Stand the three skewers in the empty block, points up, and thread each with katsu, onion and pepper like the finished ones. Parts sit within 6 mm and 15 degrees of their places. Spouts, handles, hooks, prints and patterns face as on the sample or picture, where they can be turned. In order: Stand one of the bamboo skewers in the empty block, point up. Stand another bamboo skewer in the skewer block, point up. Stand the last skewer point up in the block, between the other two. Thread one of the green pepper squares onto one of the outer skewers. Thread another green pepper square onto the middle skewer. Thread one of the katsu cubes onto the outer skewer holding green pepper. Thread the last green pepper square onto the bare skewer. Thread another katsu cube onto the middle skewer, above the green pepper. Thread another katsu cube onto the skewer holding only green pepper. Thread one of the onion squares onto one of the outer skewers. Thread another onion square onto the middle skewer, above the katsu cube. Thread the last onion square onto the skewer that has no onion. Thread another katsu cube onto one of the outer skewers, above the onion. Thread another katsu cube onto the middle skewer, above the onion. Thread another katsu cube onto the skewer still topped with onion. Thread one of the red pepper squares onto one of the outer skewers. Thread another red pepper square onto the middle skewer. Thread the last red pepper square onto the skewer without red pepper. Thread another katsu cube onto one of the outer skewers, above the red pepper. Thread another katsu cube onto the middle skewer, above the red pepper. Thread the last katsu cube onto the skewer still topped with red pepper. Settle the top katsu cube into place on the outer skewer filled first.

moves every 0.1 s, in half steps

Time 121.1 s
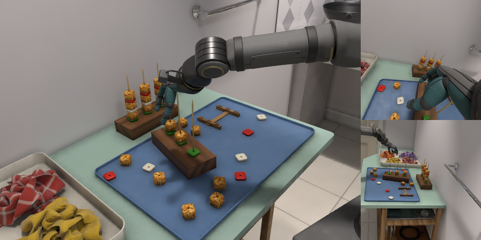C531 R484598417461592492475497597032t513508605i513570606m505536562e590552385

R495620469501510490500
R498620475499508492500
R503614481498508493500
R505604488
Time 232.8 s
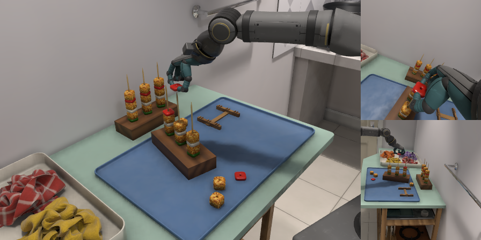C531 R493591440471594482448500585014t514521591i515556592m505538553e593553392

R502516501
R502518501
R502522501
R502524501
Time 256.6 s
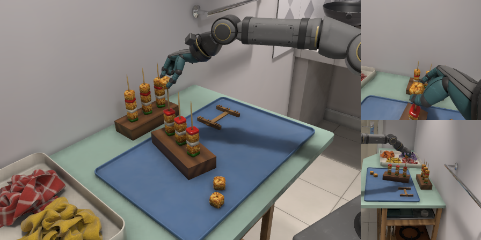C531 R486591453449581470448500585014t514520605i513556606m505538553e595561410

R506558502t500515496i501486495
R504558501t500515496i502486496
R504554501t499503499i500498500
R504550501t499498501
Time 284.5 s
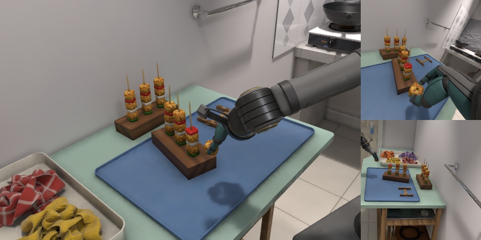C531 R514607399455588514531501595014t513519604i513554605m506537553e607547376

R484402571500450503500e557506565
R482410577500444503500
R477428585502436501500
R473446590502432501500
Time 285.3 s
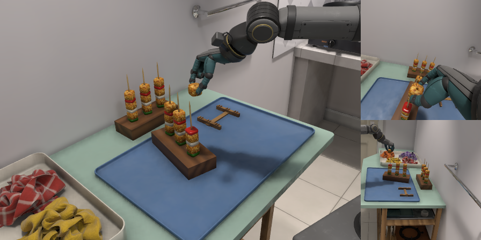C531 R506583427456588480459501591014t513519604i513554605m506538553e615552397

R485498527501480498500
R494500513
hold
hold
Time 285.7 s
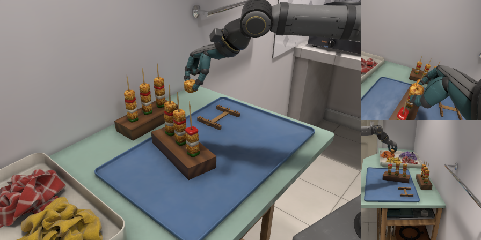C531 R503583432460588475448500586014t513519604i513554605m506538553e613554402

hold
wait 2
R498502493t503519495i503483494
R496506486t503521494i503481493
R494508479i503480493
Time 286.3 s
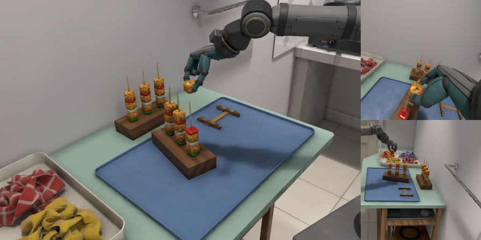C531 R503584430460588476448500586013t514520604i514554605m506538553e613554402

R496510480
R497510485
R498512490
R498512496
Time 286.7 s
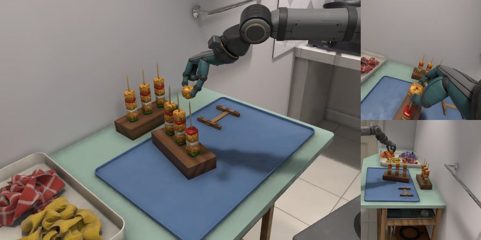C531 R502586427460588476448500586013t514520604i515554606m506538553e613553400

R500514500
R502516501
R502520501
R502526501
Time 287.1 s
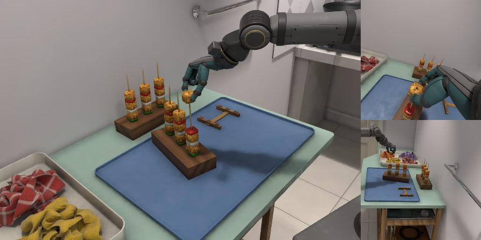C531 R502589427460588475448500586013t514520604i515554606m506538553e613553400

R502534501
R504544501
R504556501
R507562501500500500500
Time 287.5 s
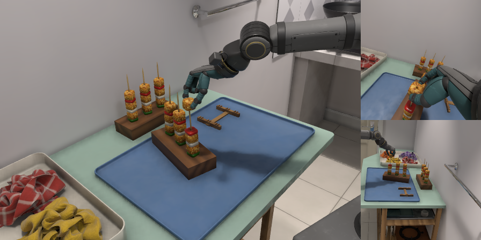C531 R502594427459588476448500586013t516520604i515554606m506538553e613553399

R507564501
R507562501e499500502
R504560501
R503552500
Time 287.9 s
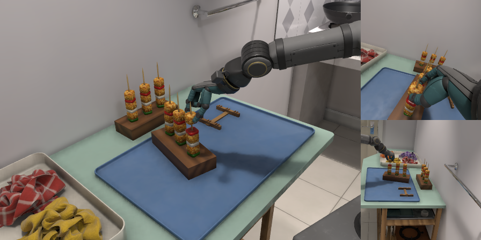C531 R503605427459588476448499586013t516520604i515554606m506538553e613553399

R503542500
R502526501
hold
hold
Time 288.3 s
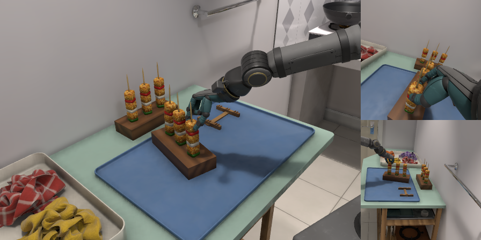C531 R503609427459588476448500586013t516520604i515554606m506538553e612552398

hold
hold
R502502501t500510498i500489497
R502498501t501500500i500499500
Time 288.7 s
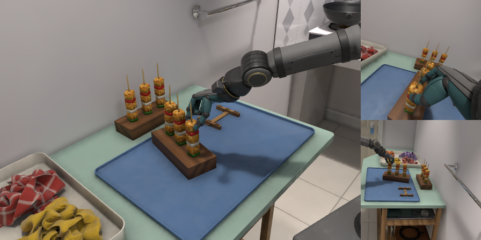C531 R503609427459588476448500586013t516520604i515554606m506538553e612552398

Rt500499500i500501500
R499498502t500499500i501502500
Rt500499500i501502500
Rt500498500i501502500
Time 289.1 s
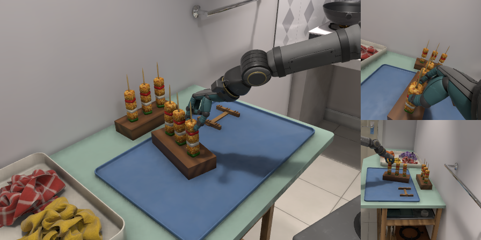C531 R503609427460588476448500586017t516518605i515558606m506538553e612553398

R506488505t498492500i499509500m500499503
R513474509t497490500i498511500m500499506
R522452514t497494500i498509499m500499506
R528432519i498504499m500500505
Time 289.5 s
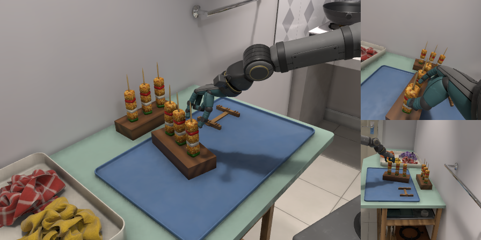C531 R505606428459588476448500586029t514510605i514566606m506537557e615553399

R533412523m500500504
R536398526e534514521
R536396523
R534404521
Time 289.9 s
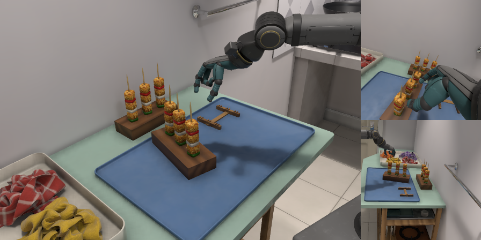C531 R511588432459588476448500586031t513509605i513569605m506536562e622555402

R527426518
R519448511
R510472506
hold
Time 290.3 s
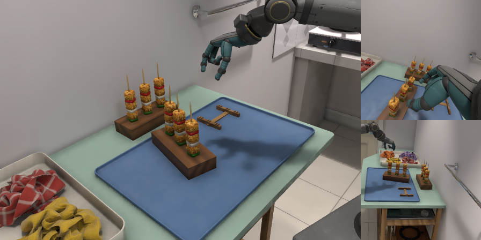C531 R515577434459588476448500586031t513509605i513569605m506536562e623555402

hold
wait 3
R500498500
hold
hold
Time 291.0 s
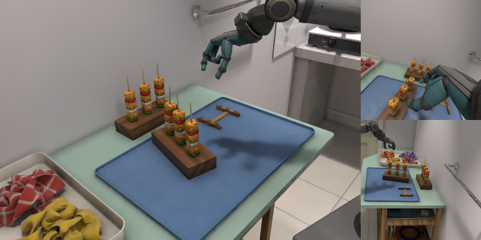C531 R516576434459588476448500586031t513509605i513569605m506536562e623555402

hold
R490508515t500503500i500497500
R477518530t500504500e476506516
R457532553t500510499i501490499m500500499e457510529
R443542567500502503500t500501500i500499500m499500500e445518540
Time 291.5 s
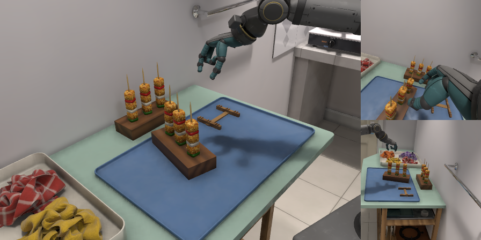C531 R512579439460588475448500585024t513514605i513564605m506536562e619556404

R432552576t500508499i501492499m500500499e434524546
R428562575502504501500t499498500i499503500m500500501e427534551
R427570564
R431574546501504498500
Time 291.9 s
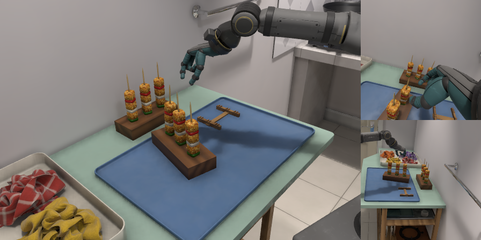C531 R501588450459588476449500586020t513517604i513562605m505536562e607562414

R448564527
R464550511t500499500
R482528506500502500500
R493512502
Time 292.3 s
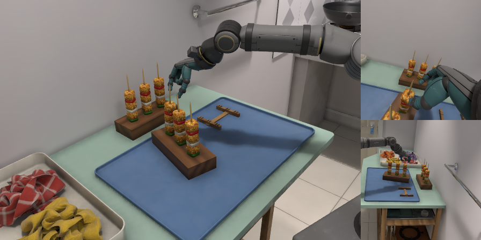C531 R492600455459588477450500587024t512514604i512565605m505536563e599566417

hold
hold
R497508497
R491520495
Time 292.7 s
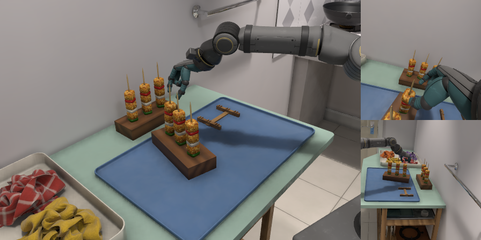C531 R491601455459588477451500587024t512514604i512565605m505536563e599566417

R487530491
R487534491
R487532491
R488528492502500501500
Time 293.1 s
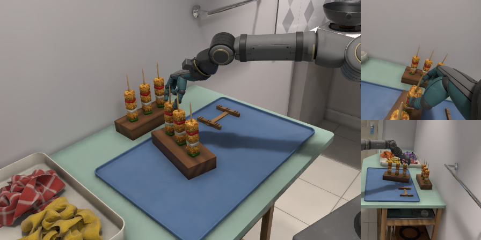C531 R488607453459588477451500587024t512514604i512565605m505536563e597567418

R493518496
hold
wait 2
Rt500503500i500498500
Rt500505500i500496500
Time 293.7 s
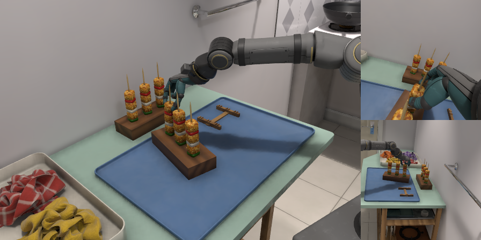C531 R487609453459588477451499587023t513515604i512564605m505536563e597567418

hold
Rt500504500i500496500
Rt500504500i500496500
hold
Rt500504500i500496500
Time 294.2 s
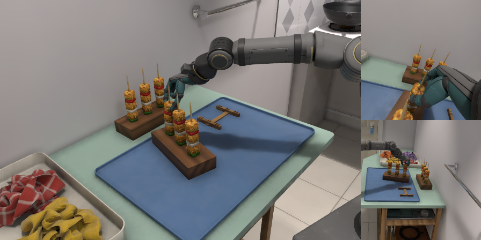C531 R487608453459588477451499587016t513520604i512560605m505536563e597567418

Rt500505499i501495499m500500499
Rt501513497i502487497m500500497
Rt502519494i503481494
Rm500500497
Rt502519494i503481494m500500497
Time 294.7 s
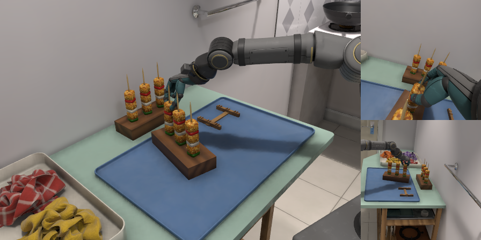C531 R487609453459588477451499587012t513523604i513557605m506537560e597567418

hold
Rm500500497
hold
hold
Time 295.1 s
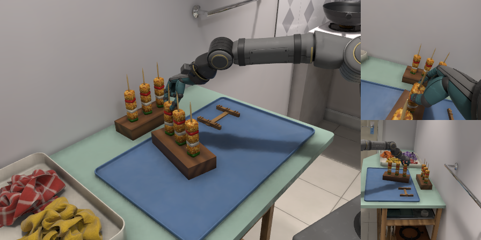C531 R487609453459588477451499587012t513523604i514557605m506537556e597567418

R502498501500506500500t502519494m500500498
R503498500500512500500
R501498498500518500500
R501496498500520500500m500501498
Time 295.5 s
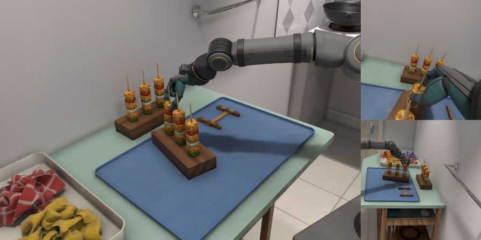C531 R488609453457588480458500591012t513523604i514557605m506537554e596566416

R500498500500518500500
R502498501500514500500
R502498501500508500500
hold
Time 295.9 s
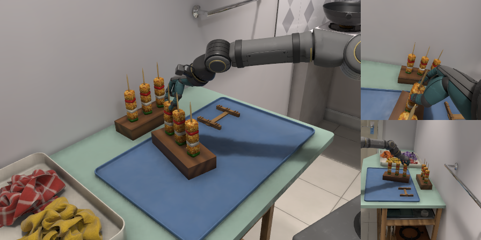C531 R487608453456588484465500594012t513523604i514557605m506538553e594564413

hold
hold
R503500500500506500500e500502503
R503500500500512500500e497502500
hold
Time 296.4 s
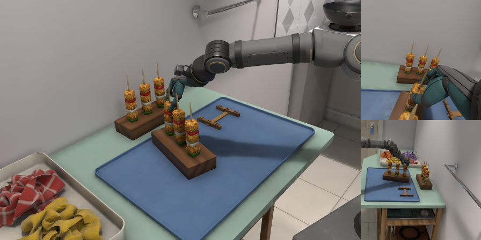C531 R488609453455588485468500595012t513523604i514557605m506538553e594564413

R500498500
Rt503519494i501482494
hold
hold
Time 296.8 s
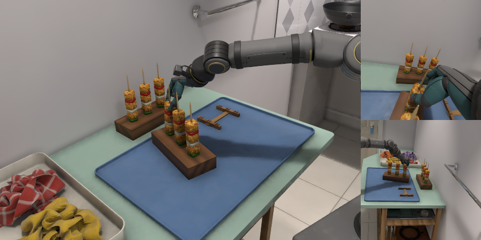C531 R488608453455588486470500595012t514522604i512556605m506538553e594564413

hold
hold
R502496501t501510498i501491498
R502494501t499500500i500499500
Rt500499500i500501500
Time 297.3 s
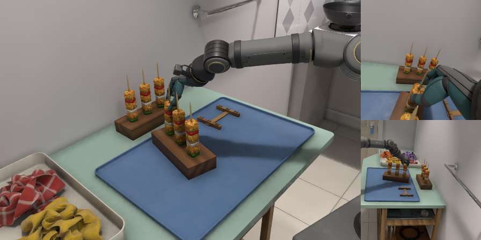C531 R488608453455588486470500595014t513521604i512557605m506538553e594564413

Rt500499500i500501500
Rt500499500i500502500
R503496500t500498500i500502500
R506486502t500495500i500505500m500499504
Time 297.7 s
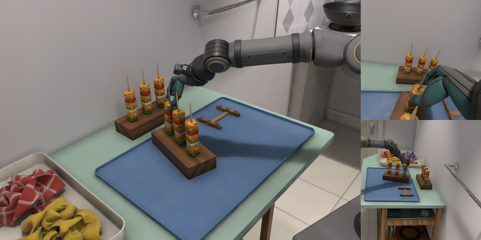C531 R488608453455588486470500595017t513519605i512560605m506538553e594564413

R515474505m500499506
R523454510i501502500m500499507
R532436512m500500505
R531416513m500500504
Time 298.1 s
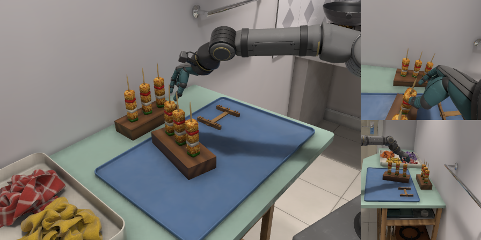C531 R492599454455588486470500595022t513515605i513564605m506536560e597562412

R529402512
R525400508
R520404504500500503500
R513424500502500501500
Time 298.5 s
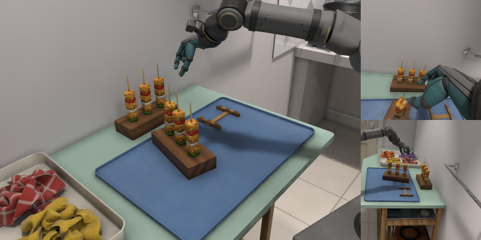C531 R496581456454588486470499595023t513515605i513563605m506536562e599561410

R507444501500500500500
R504470501
hold
hold
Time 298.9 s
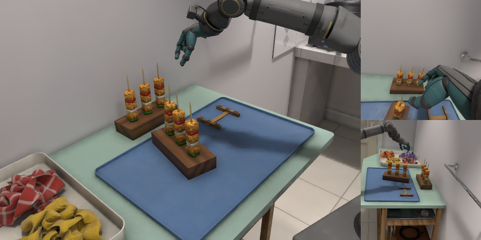C531 R497576456455588486470499595023t513515605i513563605m506536562e597561410

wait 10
R500498500
hold
hold
hold
hold
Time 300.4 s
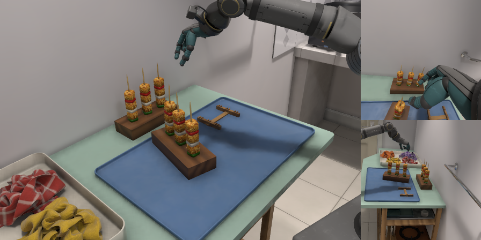C531 R497576455455588486470499595023t513515605i513563605m506536562e597561410

done
